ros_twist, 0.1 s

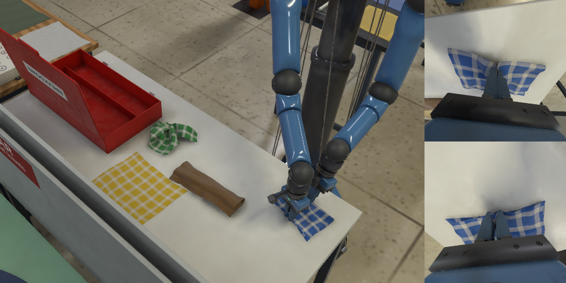R 548 -12 15, 0 0 -100, -64 -77 0, 12. L 469 40 34, 23 -19 -96, 64 76 0, 3. Base. Camera 1490 -23 1305, -66 -20 -72, -31 95 3

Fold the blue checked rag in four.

right_twist: {linear: {x: 0.000, y: 0.000, z: 0.005}, angular: {x: -0.01, y: -0.02, z: 0.00}}
right_gripper: {position: 0.008}
left_twist: {linear: {x: 0.000, y: 0.000, z: 0.000}, angular: {x: 0.00, y: 0.00, z: 0.00}}
left_gripper: {position: 0.000}
cmd_vel: {linear: {x: 0.000, y: 0.000}, angular: {z: 0.00}}
